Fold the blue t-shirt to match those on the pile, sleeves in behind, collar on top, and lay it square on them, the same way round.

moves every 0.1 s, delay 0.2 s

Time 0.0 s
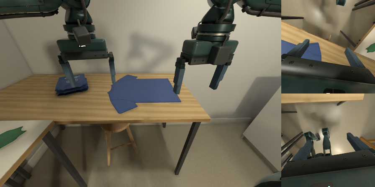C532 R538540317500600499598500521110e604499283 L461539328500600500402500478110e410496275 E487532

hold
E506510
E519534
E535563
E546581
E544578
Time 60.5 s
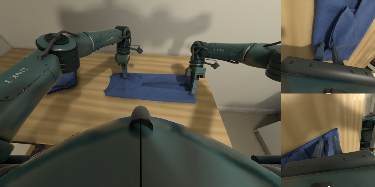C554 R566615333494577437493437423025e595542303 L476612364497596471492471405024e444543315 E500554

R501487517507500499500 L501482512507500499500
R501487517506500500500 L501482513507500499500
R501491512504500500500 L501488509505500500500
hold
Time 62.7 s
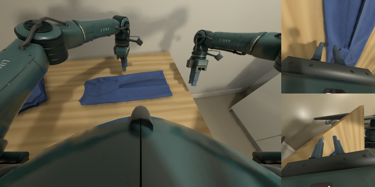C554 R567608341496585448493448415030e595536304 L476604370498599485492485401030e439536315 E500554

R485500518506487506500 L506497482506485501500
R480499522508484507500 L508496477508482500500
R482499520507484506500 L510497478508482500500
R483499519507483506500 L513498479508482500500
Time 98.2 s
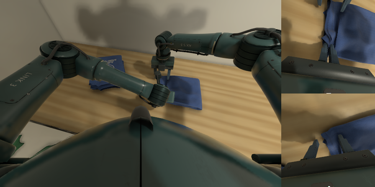C554 R530615360511599493596488476060e575540312 L526615330523581553596488476007e443547315 E500554

hold
R499501497 L499501500503499501500
R500503494500500501500 L499500500507499502500
R500505494 L500500499509499503500
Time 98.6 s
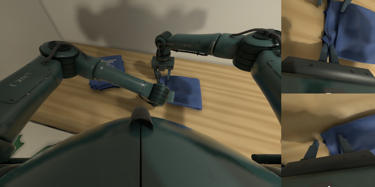C554 R530615359511599492596487476060e575540312 L526616330524582553596488475007e443548315 E500554

R500506495 L500500500509499503500
R500505497499500500500 L500500500506500502500
R501505499
R500505500
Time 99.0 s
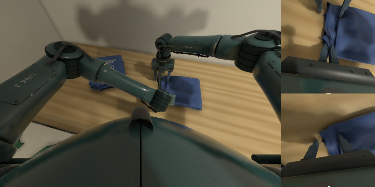C554 R530617357510599492596488476060e576541311 L526615330520576562597494476007e447548314 E500554

R500506500500500500495
R501504500
R502502500500500499490
R503502500
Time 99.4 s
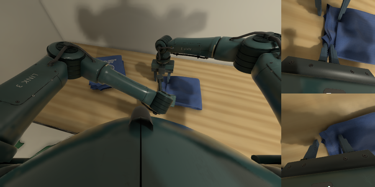C554 R530619357510599491596488476057e576542312 L526615330520575563597495475007e447548314 E500554

R503502499499500498493
R504502499
R503502499499500498494
R504502499
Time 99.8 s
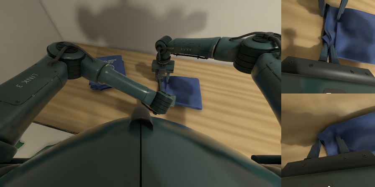C554 R531619357512599491596486476044e576541312 L526615330520575563597495475007e447548314 E500554

R503502499500500498495
R504502499499500497500
R503501499499500497494
R504502499499500497500
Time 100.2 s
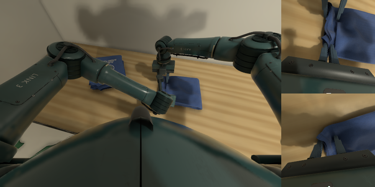C554 R532619357514598490596484476034e576541312 L526615330520575563597495475007e447548314 E500554

R503502499499500497495
R503501499499500497500
R503501499499500496493
R504502499499500495500
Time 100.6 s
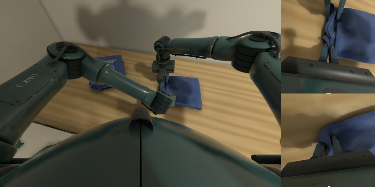C554 R534619356519598489595479476025e574541312 L526615330520575563597495475007e447548314 E500554

R504502499498500494494
R504502499498501493500
R504502499498501492494
R504502499498500493500
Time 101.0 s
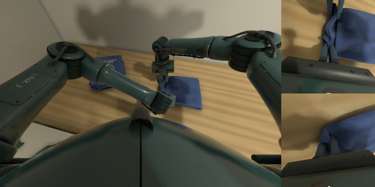C554 R535619356527596487593471477015e570541313 L526615330520575563597495475007e447548314 E500554

hold
R503503500499500498500
hold
R502503500500500500494
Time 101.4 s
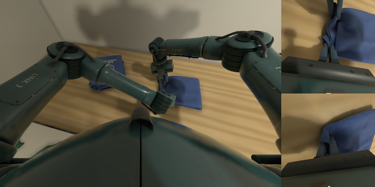C554 R536618356533593486590464477011e567541313 L526615330520575563597495475007e447548314 E500554

R502502499500500500494
hold
R501503500
hold
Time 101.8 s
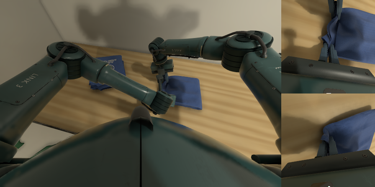C554 R536618356534593485590463477008e567541314 L526615330520575563597495475007e447548314 E500554

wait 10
R502497500 L501495500499500499500
R503491499499500501500 L503489500498500498500e498490502
R503485499499501502500e507489499 L504484499498500497500e498489502
R503482499499501502500 L505483499498500497500
